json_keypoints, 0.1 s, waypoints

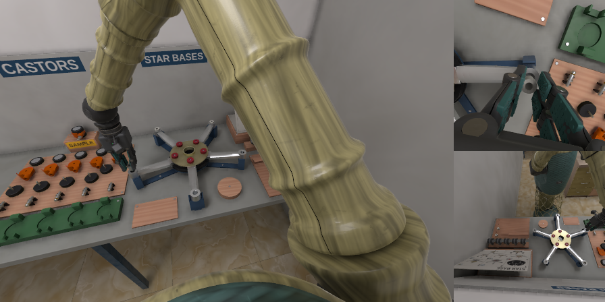R 725 108 130, 0 0 -100, 18 98 0, 21. Base. Head -24 42. Camera 127 -34 625, 68 -30 -66, -40 -91 0
{"arm": {"points": [725.3, 108.2, 250.0, 721.4, 87.6, 130.1, 728.5, 127.8, 129.9]}, "base": [0.0, 0.0, 0.000], "head": [-0.417, 0.725]}

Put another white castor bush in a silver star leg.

{"arm": {"points": [724.2, 108.2, 240.3, 721.1, 92.7, 120.4, 727.1, 123.5, 120.3]}, "base": [-0.1, 0.1, 0.000], "head": [-0.415, 0.725]}
